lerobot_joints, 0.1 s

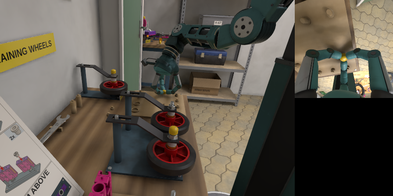R joints 84 15 71 40 -90 84, 192 -369 7, 0 -1 -100, -98 -19 0, 14, tips 0 -16 136, 13 7 136, -14 8 136. Torso joints 835. Base. Camera 615 217 329, -46 -78 -43, -87 49 4
{"j1.pos": 83.6, "j2.pos": 15.4, "j3.pos": 70.5, "j4.pos": 39.7, "j5.pos": -89.5, "j6.pos": 83.7, "grip.pos": 10, "thumb_x.pos": 0.0, "thumb_y.pos": -15.5, "thumb_z.pos": 135.7, "index_x.pos": 12.6, "index_y.pos": 7.2, "index_z.pos": 135.8, "middle_x.pos": -14.0, "middle_y.pos": 8.1, "middle_z.pos": 135.5, "t1.pos": 835.1, "forward.pos": 0.0, "left.pos": 0.0, "turn_left.pos": 0.0}

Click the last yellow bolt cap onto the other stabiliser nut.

{"j1.pos": 82.3, "j2.pos": 12.7, "j3.pos": 78.8, "j4.pos": 39.8, "j5.pos": -93.0, "j6.pos": 88.4, "grip.pos": 0, "thumb_x.pos": 0.0, "thumb_y.pos": -11.6, "thumb_z.pos": 133.3, "index_x.pos": 6.1, "index_y.pos": 3.6, "index_z.pos": 131.9, "middle_x.pos": -9.0, "middle_y.pos": 5.1, "middle_z.pos": 132.5, "t1.pos": 835.1, "forward.pos": 0.2, "left.pos": 0.0, "turn_left.pos": 0.0}
